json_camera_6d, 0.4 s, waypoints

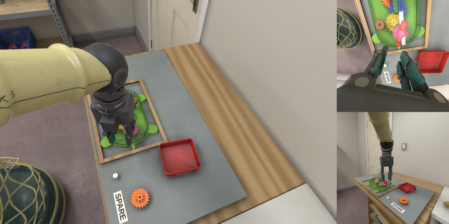R -128 58 526, -6 58 81, 99 11 -1, 33. Camera 594, 6 -58 -81
{"arm": {"position": [-0.128, 0.058, 0.526], "rotation": [0.090, -0.806, 0.585, 0.994, 0.107, -0.005], "gripper": 0.033}}

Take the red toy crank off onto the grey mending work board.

{"arm": {"position": [-0.117, 0.020, 0.572], "rotation": [0.090, -0.807, 0.583, 0.994, 0.107, -0.005], "gripper": 0.033}}
